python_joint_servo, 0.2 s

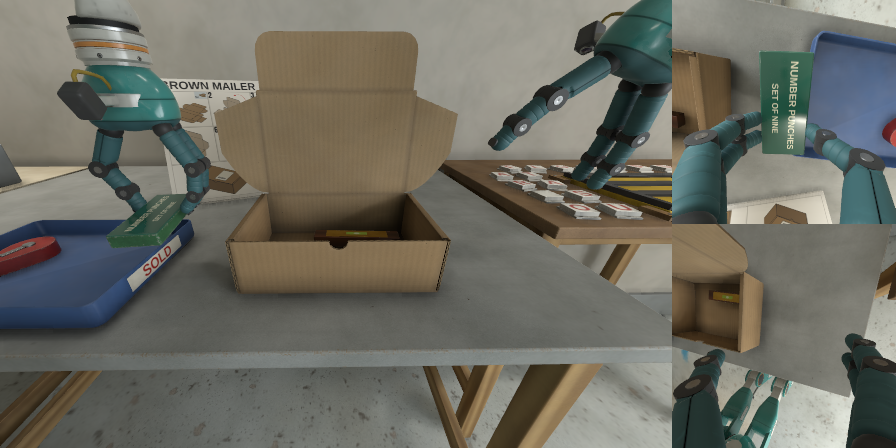R joints 76 83 -52 109 -79 71 -55, 490 -250 161, 16 34 -93, 17 -94 -31, 126, tips 0 -75 145, 12 75 147, -12 74 147. L joints 93 67 -75 101 -89 83 152, 500 224 103, 1 0 -100, -11 99 0, 45, tips 0 31 145, 12 -31 147, -12 -30 146. Torso joints 447. Base. Head 0 26. Camera 197 0 218, 90 0 -44, 0 -100 0
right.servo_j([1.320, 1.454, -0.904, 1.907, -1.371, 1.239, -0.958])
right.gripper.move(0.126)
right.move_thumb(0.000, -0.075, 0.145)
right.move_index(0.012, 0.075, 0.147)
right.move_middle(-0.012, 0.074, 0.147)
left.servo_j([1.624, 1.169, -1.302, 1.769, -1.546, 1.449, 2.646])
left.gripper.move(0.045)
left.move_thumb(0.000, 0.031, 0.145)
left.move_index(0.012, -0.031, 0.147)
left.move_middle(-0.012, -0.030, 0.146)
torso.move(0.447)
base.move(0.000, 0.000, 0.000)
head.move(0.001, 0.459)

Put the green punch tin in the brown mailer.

right.servo_j([1.320, 1.455, -0.904, 1.907, -1.370, 1.239, -0.959])
right.move_thumb(0.000, -0.075, 0.146)
right.move_index(0.012, 0.074, 0.147)
right.move_middle(-0.012, 0.073, 0.146)
left.servo_j([1.693, 1.004, -1.310, 1.732, -1.540, 1.489, 2.807])
left.gripper.move(0.030)
left.move_thumb(0.000, 0.015, 0.141)
left.move_index(0.012, -0.018, 0.144)
left.move_middle(-0.012, -0.017, 0.144)
head.move(-0.001, 0.459)
